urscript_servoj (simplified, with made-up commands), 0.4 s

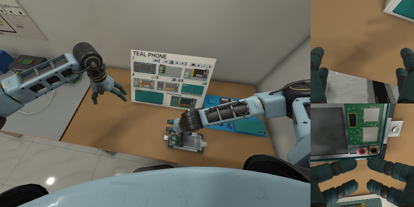R joints 69 50 -117 125 36 -63 21, 333 -150 30, 23 5 -97, 27 96 11, 12, tips 19 -14 109, 19 14 109, -19 14 109, -19 -14 109. L joints 70 44 -77 104 -104 93 -31, 461 160 189, 0 0 -100, 0 -100 0, 112, tips 19 66 131, 19 -66 131, -19 -66 131, -19 66 131. Torso joints 781. Base. Camera 121 -8 666, 51 -6 -86, -11 -99 0
right: servoj([1.2061, 0.8646, -2.0473, 2.1867, 0.6304, -1.1037, 0.3655])
right: rq_move(227)
right: set_thumb([0.019, -0.014, 0.109])
right: set_index([0.019, 0.014, 0.109])
right: set_middle([-0.019, 0.014, 0.109])
right: set_ring([-0.019, -0.014, 0.109])
left: servoj([1.2266, 0.7639, -1.3413, 1.8225, -1.8174, 1.6165, -0.5475])
left: rq_move(0)
left: set_thumb([0.019, 0.066, 0.131])
left: set_index([0.019, -0.066, 0.131])
left: set_middle([-0.019, -0.066, 0.131])
left: set_ring([-0.019, 0.066, 0.131])
set_torso([0.781])
set_base([0.000, 0.000, 0.0000])

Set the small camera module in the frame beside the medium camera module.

right: servoj([1.2645, 1.0568, -2.0161, 2.2319, 0.7147, -1.1577, 0.5142])
right: rq_move(226)
right: set_index([0.019, 0.015, 0.109])
left: servoj([1.2265, 0.7635, -1.3416, 1.8231, -1.8179, 1.6165, -0.5465])
set_base([0.000, 0.000, -0.0003])
